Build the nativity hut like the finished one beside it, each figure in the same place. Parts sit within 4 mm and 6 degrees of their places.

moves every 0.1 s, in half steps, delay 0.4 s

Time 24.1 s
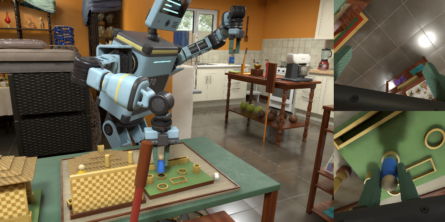C514 R495599454501600500598499518024e426523483 L592506618500600499553500585110e579487686

R500520500502500501500
R500524500
R500522500
hold
hold
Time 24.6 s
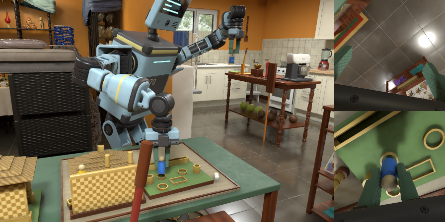C514 R495600454501600500598499518024e427523483 L592506618500600499553500585110e579487686

hold
R500502500500500500513
hold
R500500500
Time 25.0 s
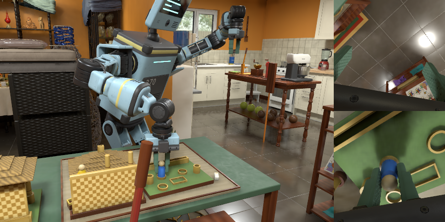C514 R495604454501600501598499518024e428524483 L592506618500600499553500585110e579487686

hold
R500486500
R500466500
R498442499
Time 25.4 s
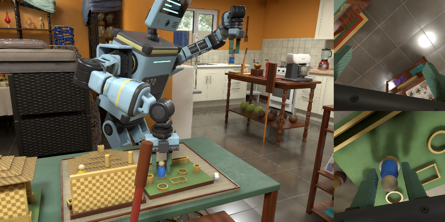C514 R495604454501600501598499518037e428524483 L592506618500600499553500585110e579487686

R494424499500502500500
R473420497500508500510
R445428495500516500500
R423444491500522500500
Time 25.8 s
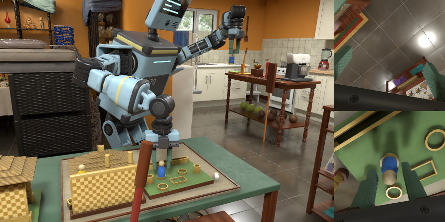C514 R494595454501600501598499518037e426522483 L592506618500600499553500585110e579487686

R407462491502526501500
R401478490502530501500
R397490490500530500500
R395498490500530500500
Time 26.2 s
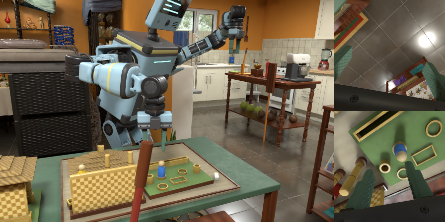C514 R484581453501600500600499507047e414519486 L592506618500600499553501585110e579487686

R395502490502530501500
R398506489501530503500
R399514489499530502500e441512539
R406528490500528500500e448514538
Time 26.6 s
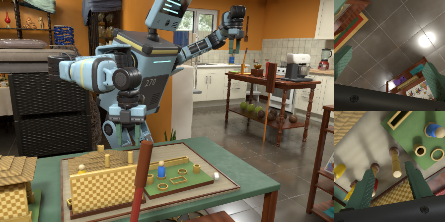C514 R462578451501600500599499485047e397521493 L592506618500600499553501585110e579487686

R416544492500524500500e458512534
R433546492500518500500
R452538494500512500500
R473522497500508500500
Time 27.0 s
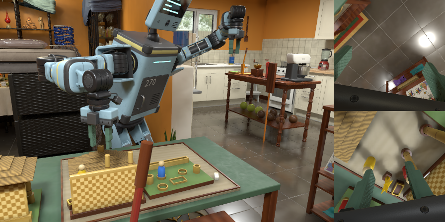C514 R440582449501600501593499463047e384523502 L592506618500600499553501585110e579487686

hold
hold
R500500500
hold
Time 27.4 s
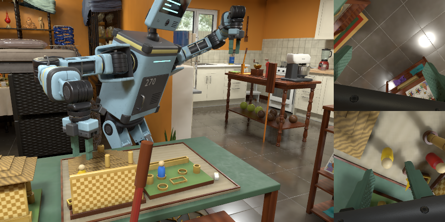C514 R429590448501600501589499454047e380524506 L592506618500600499553500585110e579487687

R500508500
R502524501
R502538501
R500544500
R500548500
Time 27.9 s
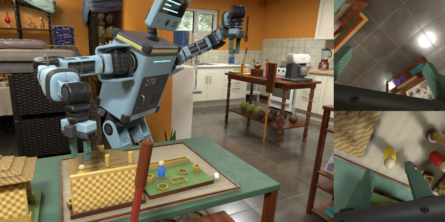C514 R429591448501600501588499453047e380524506 L592506618500600499553500585110e579487687

R500548500
R500544500e505506494
R500536500
R500522500
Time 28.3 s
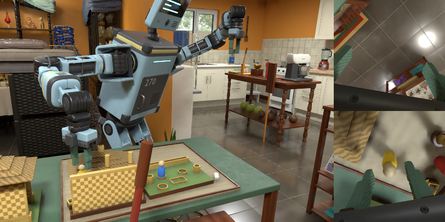C514 R429600448501600501588499453047e381523504 L592506618500600499553500585110e579487687

R500510500
hold
hold
R500498500499500502460
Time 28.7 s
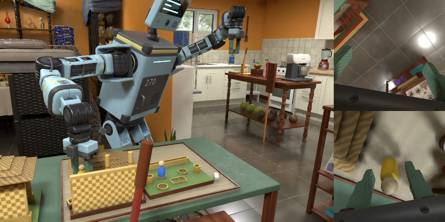C514 R429608448501600501588499453047e383524503 L592506618500600499553500585110e579487687

R500498500499500502460
R500500500500500500460
R500500500501500498469
hold
hold
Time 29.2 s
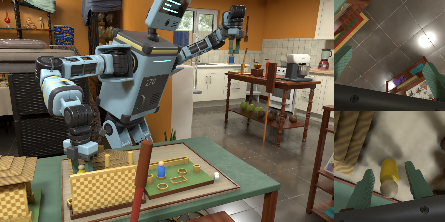C514 R429608448500600500588500453038e383524502 L592506618500600499553500585110e579487687

hold
hold
R502476501
R508450501500502500500
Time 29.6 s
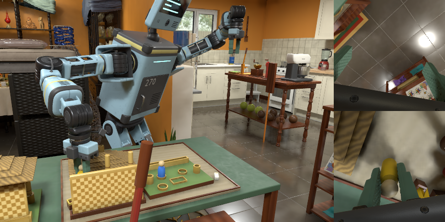C514 R429608448501600501588499453024e383524503 L592506618500600499553500585110e579487687

R526432505500504500500
R545424507500506500500
R567426513500508500500
R581432515500510500500
R590436515500510500500
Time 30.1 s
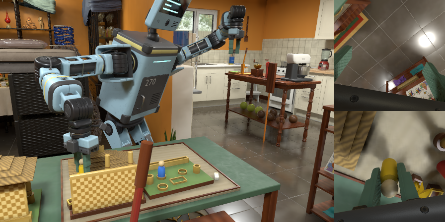C514 R433596448501600500587499451024e382523504 L591506618500600499553500585110e579487687

R594440516500512500500
R596444517502512501500
R596452517502512501500
R602476518500514500500
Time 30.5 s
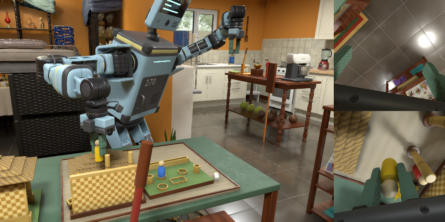C514 R448583451501600500584499446024e388522499 L592506618500600499553500585110e579487687

R605502519498514499500
R607520520501512498500e578490468
R607526520501512498500e583486472
R605528519498514499500
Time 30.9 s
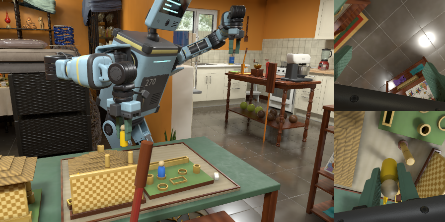C514 R469573455500600501578500438024e401520491 L592506618500600499553500585110e579487687

R604530519498514499500
R599534519501512498500
R591544517501512498500
R567560513500510500500
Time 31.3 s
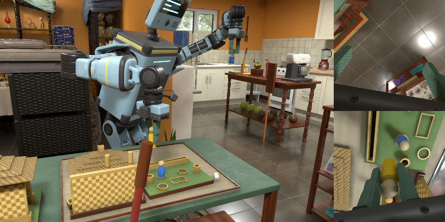C514 R492579459500600501572500430024e420517484 L592507618500600499553500585110e579487686

R541570507
R518564504
R504548500
R498526499
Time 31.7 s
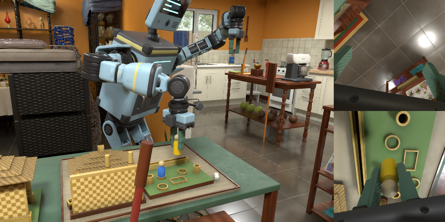C514 R511588463500600501565501424024e439519483 L592506618500600499553500585110e579487686

hold
hold
hold
R500510500500502500500
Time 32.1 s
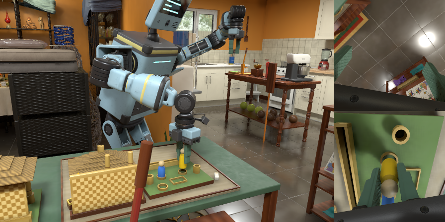C514 R514599463501600501565501424024e442524483 L592506618500600499553500585110e579487686

R500520500
R500524500
R500518500
R500512500
hold
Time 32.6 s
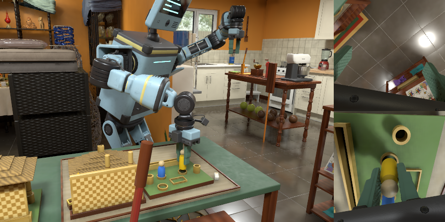C514 R514601463500600501564501423024e443524483 L592506618500600499553500585110e579487686

R500502500
hold
R500502500500500500513
hold
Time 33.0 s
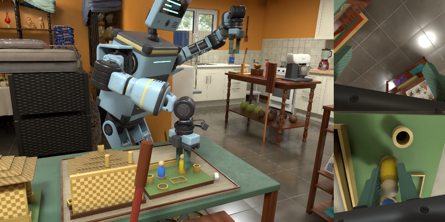C514 R514604463501600501564501423024e443525483 L592506618500600499553500585110e579487686

hold
hold
R500496500
R500476500
R500452500
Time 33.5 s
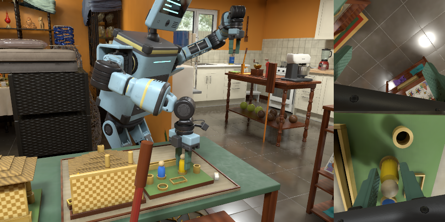C514 R514604463500600501564501423037e443525483 L592506618500600499553500585110e579487686

R499432497
R494422493500502500500e485466500
R477426474500506500500
R457440454500510500500
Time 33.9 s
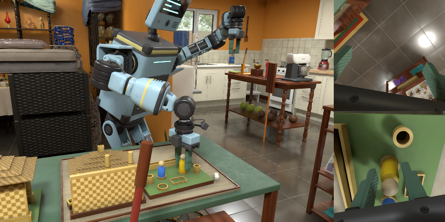C514 R514600463501600501564500423037e442524483 L592506618500600499553500585110e579487686

R439464437500512500500
R432478427500514500500
R429484424499516502500
R429484424499516502500
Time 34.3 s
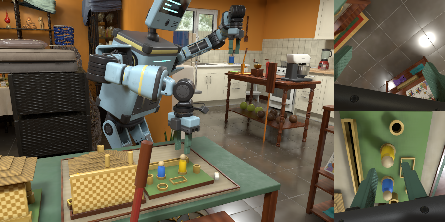C514 R510585459501600501562500421037e437518483 L592506618500600499553501585110e579487687

R429484424500516500500
R428486426500516500500
R430492427498516499500
R438498434497514501500
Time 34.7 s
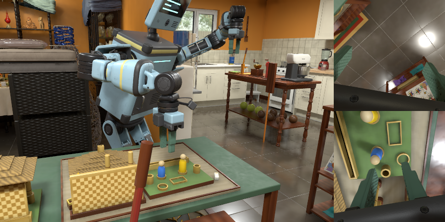C514 R495579444501600501553500415037e429518483 L592506618500600499553500585110e579487687

R451500449499512502500
R467500465500508500500
R484500482
hold
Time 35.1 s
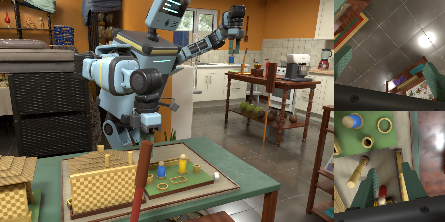C514 R480577427502600500542500409037e427518483 L592506618500600499553500585110e579487687

hold
hold
R482508492
R461516484
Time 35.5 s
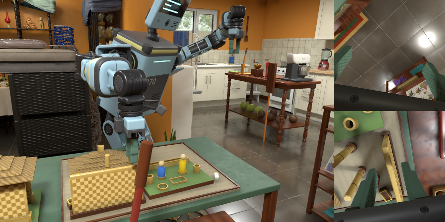C514 R474577421502600500538500408037e428519483 L592506618500600499553500585110e579487687

R445524477
R439530475
R447540480
R465546486e500508500
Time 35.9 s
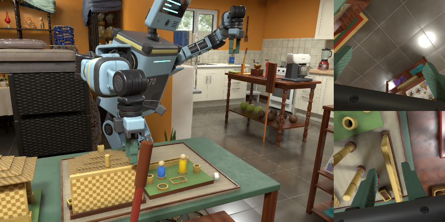C514 R470579419501600500538500408037e427519483 L592506618500600499553501585110e579487687

R484544493
R496536498
R500520500
R500506500
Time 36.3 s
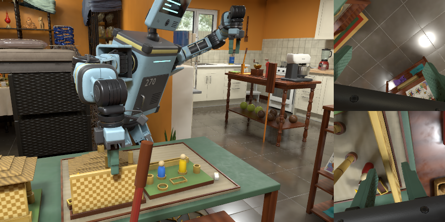C514 R460586415502600500538500407037e425522484 L592506618500600499553500585110e579487687

R500500500
R500500500499500502463
hold
hold
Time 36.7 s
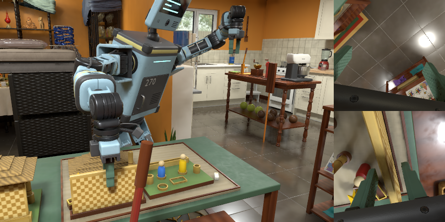C514 R459592415502600500538499407037e426523484 L592506618500600499553500585110e579487687

hold
hold
hold
hold
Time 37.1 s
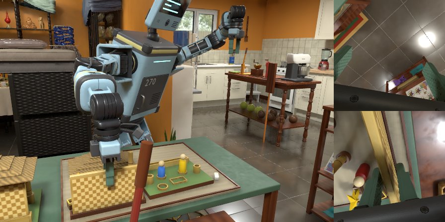C514 R459592415501600500538499407010e426523483 L592506618500600499553500585110e579487687

hold
R500478500
R501452503
R510434516
R521428531
R531428552500498500500
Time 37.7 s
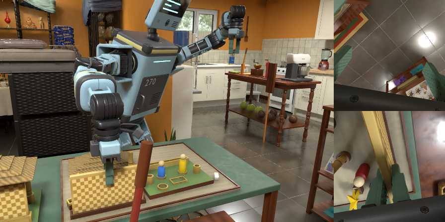C514 R459589415501600500538499407009e426522484 L592506618500600499553500585110e579487687

R542432567
R547436572
R547438572503498499500
R546438573
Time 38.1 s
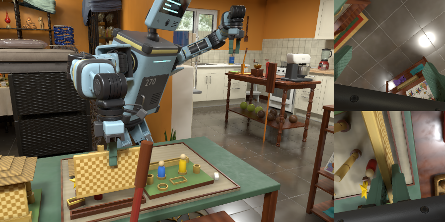C514 R464574423501600499539499408009e419518485 L592506618500600499553500585110e579487687

R547442576502498501500
R552464583502498501500
R557490587503496499500
R556506589e508496497
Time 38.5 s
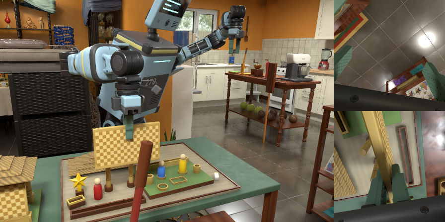C514 R473562437501600500540499408009e414516486 L592506618500600499553500585110e579487687

R555518587e512494497
R549542575500498500500e515500496
R539568564
R532580554503498499500
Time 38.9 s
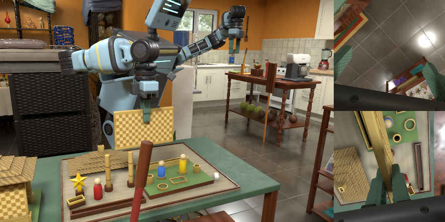C514 R484558456500600500542500409009e414515486 L592506618500600499553500585110e579487687

R528576544
R520562533
R512542521500498500500
R507520510
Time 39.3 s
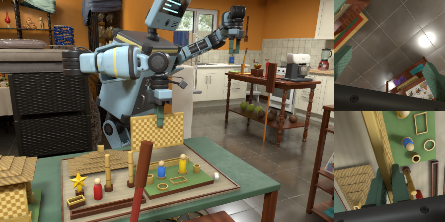C514 R493570470500600500543500410009e418516485 L592506618500600499553500585110e579487687

R501506503500500500500
hold
hold
R500502500498500504500
